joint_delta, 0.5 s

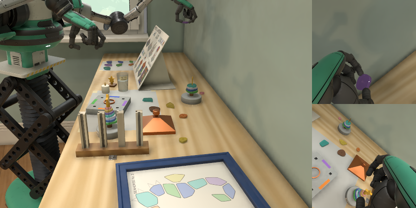R joints 78 70 -54 143 75 -80 46, 368 -141 1071, -1 0 -100, 91 42 -1, 30, tips 16 16 107, 16 78 108, 6 44 74, -10 40 66, -22 39 59. L joints 60 47 -9 81 38 -95 11, 583 469 1102, -1 0 -100, -96 -26 1, 16, tips 17 -25 107, 17 -67 108, 6 -45 65, -10 -42 58, -22 -41 52. Torso joints 272. Base. Camera 868 -948 1268, -27 88 -40, 95 30 0

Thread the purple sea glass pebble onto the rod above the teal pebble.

R502495499501498496504500t500499500i500500500m500500499r500500500l500500500 L498501502499502501498485t500497499i501505498m500500500r499501500l500500500 B526369454
